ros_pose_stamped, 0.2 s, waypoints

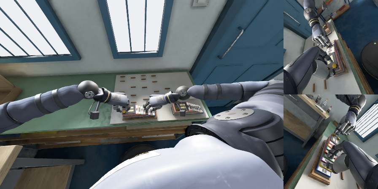R 336 -172 62, 12 32 -94, 31 89 34, 16, tips 15 32 124, 24 62 125, 6 63 125, -10 40 66, -21 39 59. L 371 -26 113, 0 0 -100, 19 98 0, 10, tips 15 -29 124, 16 -64 125, 6 -43 74, -10 -40 66, -21 -39 60. Base. Head -23 55. Camera 116 -28 599, 53 -22 -82, -39 -92 0
right_pose: {position: {x: 0.3355, y: -0.1721, z: 0.0625}, orientation: {x: 0.165, y: 0.971, z: 0.170, w: 0.032}}
right_gripper: {position: 0.0157}
right_thumb: {thumb_x: 0.0151, thumb_y: 0.0315, thumb_z: 0.1238}
right_index: {index_x: 0.0240, index_y: 0.0619, index_z: 0.1252}
right_middle: {middle_x: 0.0063, middle_y: 0.0626, middle_z: 0.1253}
right_ring: {ring_x: -0.0099, ring_y: 0.0403, ring_z: 0.0657}
right_little: {little_x: -0.0214, little_y: 0.0393, little_z: 0.0594}
left_pose: {position: {x: 0.3714, y: -0.0258, z: 0.1127}, orientation: {x: -0.094, y: -0.996, z: 0.002, w: 0.000}}
left_gripper: {position: 0.0101}
left_thumb: {thumb_x: 0.0154, thumb_y: -0.0287, thumb_z: 0.1241}
left_index: {index_x: 0.0155, index_y: -0.0643, index_z: 0.1253}
left_middle: {middle_x: 0.0063, middle_y: -0.0432, middle_z: 0.0740}
left_ring: {ring_x: -0.0097, ring_y: -0.0399, ring_z: 0.0658}
left_little: {little_x: -0.0213, little_y: -0.0390, little_z: 0.0597}
base: {forward: 0.0000, left: 0.0000, turn_left: 0.000}
head: {pan: -0.399, tilt: 0.958}

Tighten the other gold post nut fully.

right_pose: {position: {x: 0.3355, y: -0.1723, z: 0.0584}, orientation: {x: 0.165, y: 0.972, z: 0.167, w: 0.030}}
right_gripper: {position: 0.0175}
right_thumb: {thumb_x: 0.0146, thumb_y: 0.0314, thumb_z: 0.1246}
right_index: {index_x: 0.0241, index_y: 0.0621, index_z: 0.1252}
right_middle: {middle_x: 0.0063, middle_y: 0.0653, middle_z: 0.1269}
right_ring: {ring_x: -0.0102, ring_y: 0.0404, ring_z: 0.0657}
right_little: {little_x: -0.0210, little_y: 0.0394, little_z: 0.0593}
left_pose: {position: {x: 0.3719, y: -0.0258, z: 0.1125}, orientation: {x: -0.094, y: -0.996, z: 0.002, w: 0.000}}
left_gripper: {position: 0.0057}
left_thumb: {thumb_x: 0.0154, thumb_y: -0.0317, thumb_z: 0.1241}
left_index: {index_x: 0.0155, index_y: -0.0603, index_z: 0.1253}
left_middle: {middle_x: 0.0062, middle_y: -0.0432, middle_z: 0.0745}
left_ring: {ring_x: -0.0097, ring_y: -0.0398, ring_z: 0.0658}
left_little: {little_x: -0.0208, little_y: -0.0391, little_z: 0.0591}
base: {forward: 0.0001, left: 0.0001, turn_left: 0.000}
